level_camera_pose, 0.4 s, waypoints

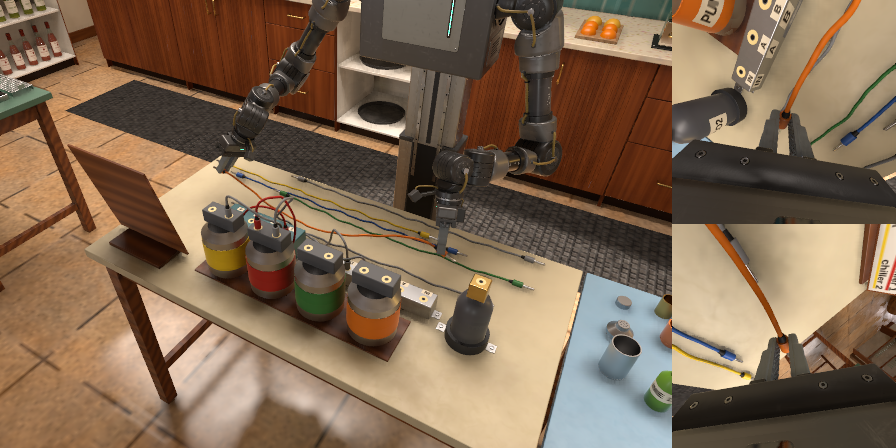R -351 829 1288, -54 84 0, -64 -41 -65, 14. L 269 826 916, -7 93 -36, 20 37 91, 14. Base. Camera 935, 0 63 77, 100 0 0
R412707572446584500436459435014 L567706479493593464520537591014 B500500500

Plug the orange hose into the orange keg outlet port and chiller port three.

R428704563448581472429441461000 L552694474467580450484547587000
